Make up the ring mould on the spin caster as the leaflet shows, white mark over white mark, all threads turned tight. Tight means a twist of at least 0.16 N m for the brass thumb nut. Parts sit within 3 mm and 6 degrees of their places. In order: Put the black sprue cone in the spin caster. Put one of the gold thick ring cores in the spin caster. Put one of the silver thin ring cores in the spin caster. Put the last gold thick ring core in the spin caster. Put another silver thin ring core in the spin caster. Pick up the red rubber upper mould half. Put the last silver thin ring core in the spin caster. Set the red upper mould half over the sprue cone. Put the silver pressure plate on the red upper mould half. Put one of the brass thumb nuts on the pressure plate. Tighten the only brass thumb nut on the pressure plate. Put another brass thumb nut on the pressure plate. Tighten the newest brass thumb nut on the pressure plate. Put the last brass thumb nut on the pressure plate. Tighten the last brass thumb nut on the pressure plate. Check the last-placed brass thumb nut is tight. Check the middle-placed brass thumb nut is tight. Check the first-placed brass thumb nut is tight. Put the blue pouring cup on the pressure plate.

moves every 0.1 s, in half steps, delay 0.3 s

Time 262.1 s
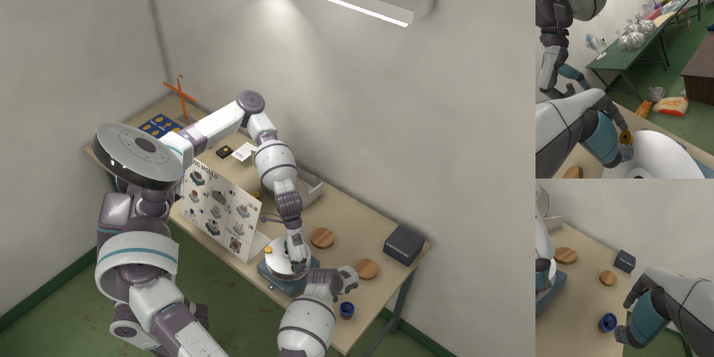C545 R554858468500600499577500563022t521529653i522588655m509554593e488789347 L515867502500600500467500594014t521465653i524418655m509444587e473785632

Lt498486497i504514497
Lt497486497i505514496
Lt496484497i505515496
Lt496483497i505516496
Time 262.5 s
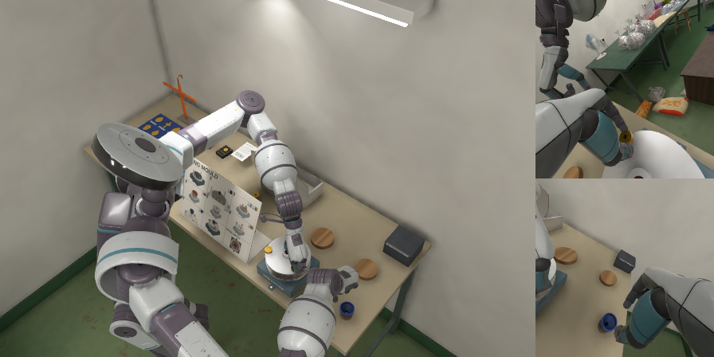C545 R554858468500600499577500563022t521529653i522588655m509554593e488789347 L515867501500600500467500594011t520464653i524420655m509444587e473785632

Lt498482497i504516496
Lt499482498i502516496
Li500516496
Lt497497500i503503500
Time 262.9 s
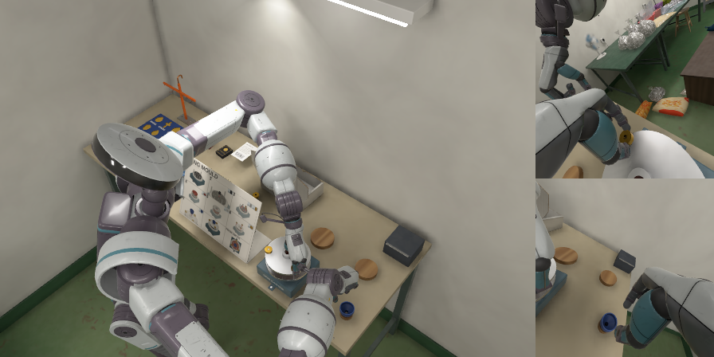C545 R554858468500600499577500563022t521529653i522588655m509554593e488789347 L515867502500600500467500594007t512461653i533423656m509444587e473785632

Lt496500500i504500500
Lt496501500i503498500
L500502500t501504500i500496500
Lt508508500i493492500
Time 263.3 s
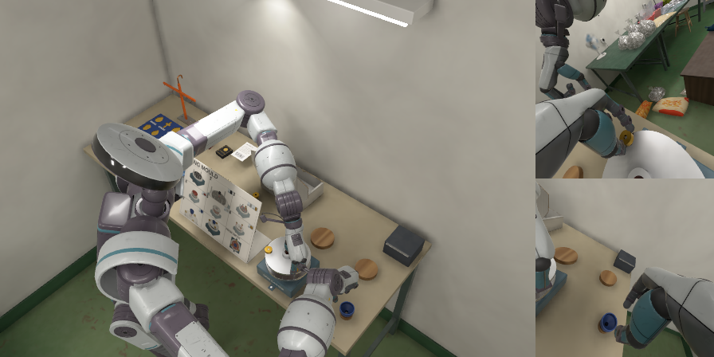C545 R554858468500600499577500563022t521529653i522588655m509554593e488789347 L515867502500600500467500594001t505457653i540427656m509444587e473785632

Lt514509500i486491500
Lt516508500i485493500
Lt511502499i490499499
Lt506494498i496507498
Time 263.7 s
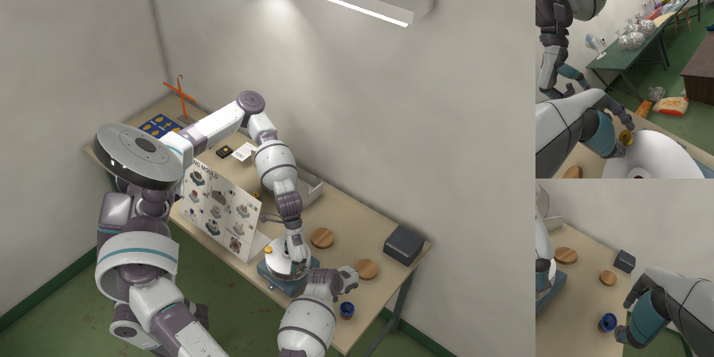C545 R554858468500600499577500563022t521529653i522588655m509554593e488789347 L515867502500600500467500594009t508462654i537420656m509444587e473785632

Lt503487498i500513498
Lt502486498i501514498
Lt498487497i502514497
Lt497487497i503513497
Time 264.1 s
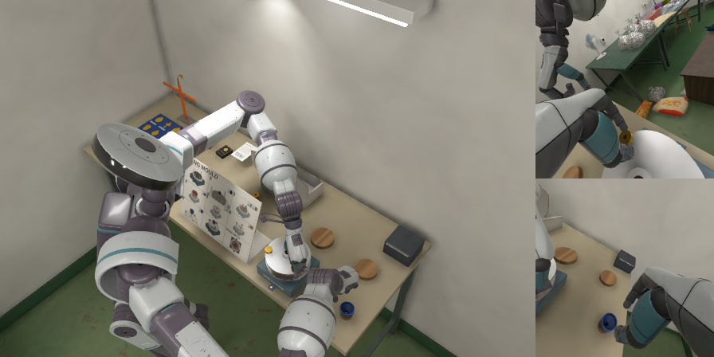C545 R554858468500600499577500563022t521529653i522588655m509554593e488789347 L515867502500600500467500594012t522465653i524419655m509444587e473785632

Lt497486496i505514496
Lt496485497i505514496
Lt496484497i505515496
Lt496483497i504516496
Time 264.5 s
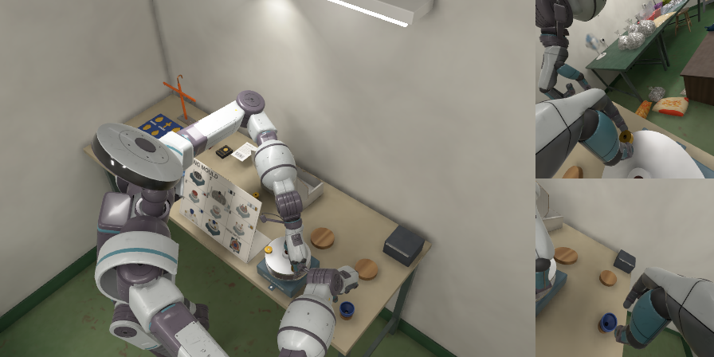C545 R554858468500600499577500563022t521529653i522588655m509554593e488789347 L515867501500600500467500594011t520463653i525420656m509444587e473785632

Lt498482497i503516496
Lt500482498i501516496
Li499515496
Lt497499500i504502500
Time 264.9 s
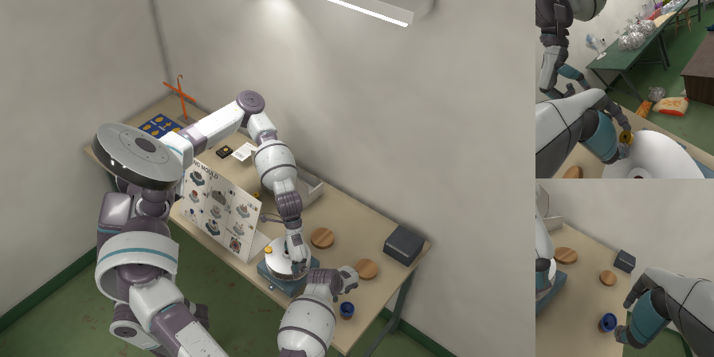C545 R554858468500600499577500563022t521529653i522588655m509554593e488789347 L515867502500600500467500594006t510460653i534423656m509444587e473785632

Lt496502500i505499500
Lt498503500i502497500
Lt504507500i496493500
Lt512509500i489491500
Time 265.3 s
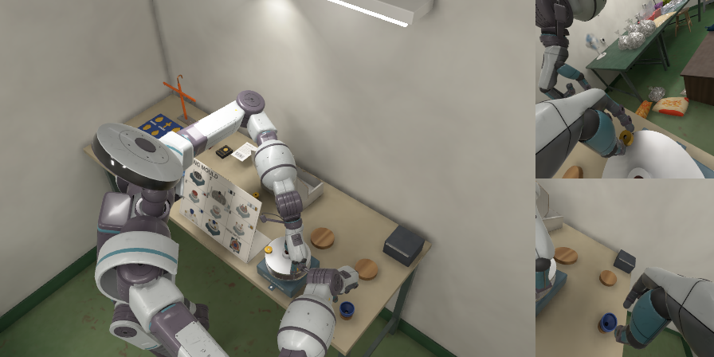C545 R554858468500600499577500563022t521529653i522588655m509554593e488789347 L515867502500600500467500594000t504456653i540427656m509444587e473785632

Lt517509500i485492500
Lt513504500i487497500
Lt507497499i493504499
Lt503489498i498512498
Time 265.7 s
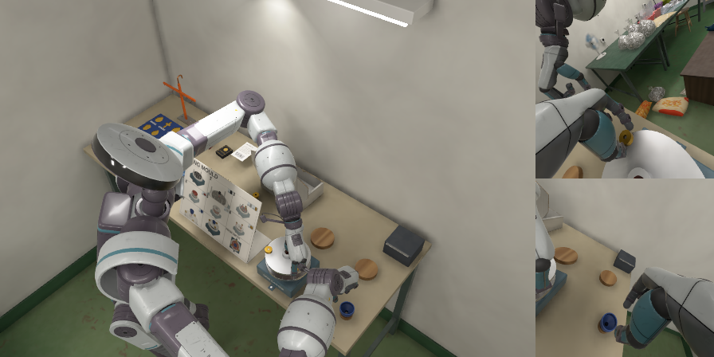C545 R554858468500600499577500563022t521529653i522588655m509554593e488789347 L515867502500600500467500594012t512464653i533418656m509444587e473785632

Lt502485497i501515497
Lt499487497i502514497
Lt498487497i503513497
Lt497486497i504514496
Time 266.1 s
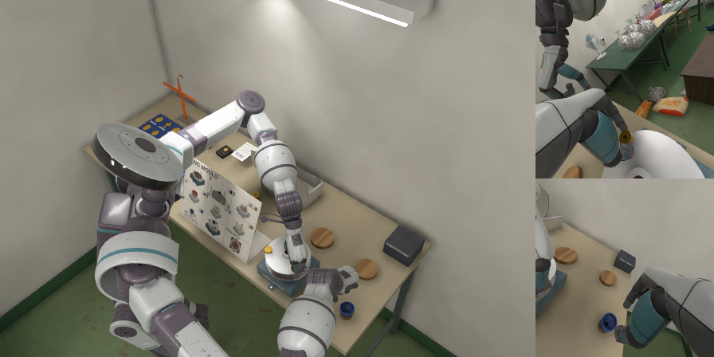C545 R554858468500600499577500563022t521529653i522588655m509554593e488789347 L515867502500600500467500594012t521464653i523420655m509444587e473785632

Lt496485497i505514496
Lt496484497i506515496
Lt496483497i505516496
Lt498482497i504516496
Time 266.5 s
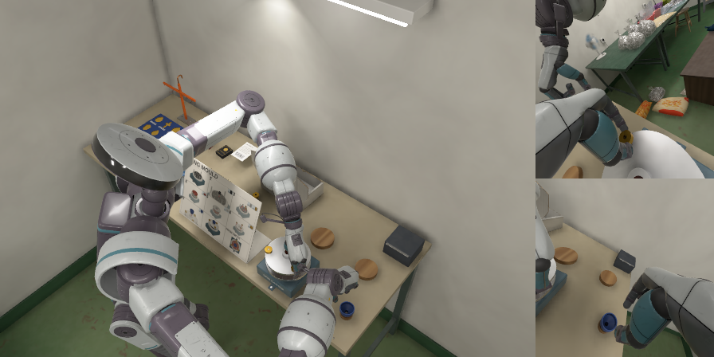C545 R554858468500600499577500563022t521529653i522588655m509554593e488789347 L515867502500600500467500594010t519463653i526420655m509444587e473785632

Lt500483498i502517496
Lt502483498
Lt497497500i503503500
Lt496500500i504499500
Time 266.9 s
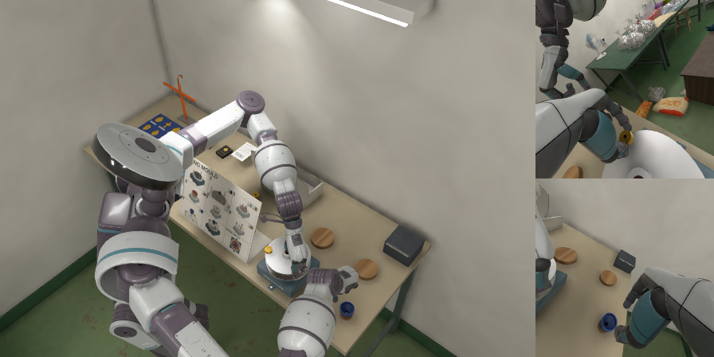C545 R554858468500600499577500563022t521529653i522588655m509554593e488789347 L515867502500600500467500594004t509459653i536424655m509444587e473785632

Lt497502500
Lt502505500i499495500
Lt509509500i492492500
Lt515509500i485491500
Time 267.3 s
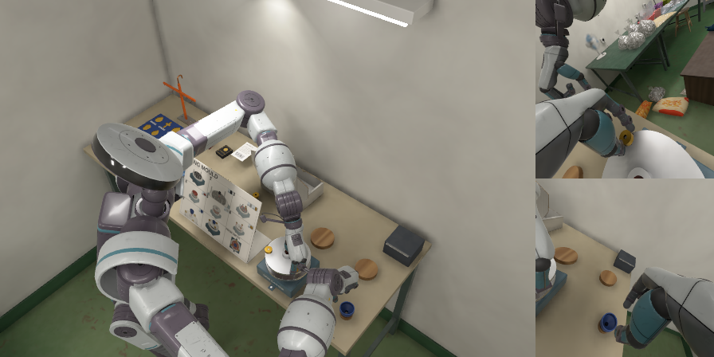C545 R554858468500600499577500563022t521529653i522588655m509554593e488789347 L515867502500600500467500594001t503457653i541426656m509444587e473785632

Lt515507500i485494500
Lt510500499i491501499
Lt505492498i497509498
Lt502486497i500514497
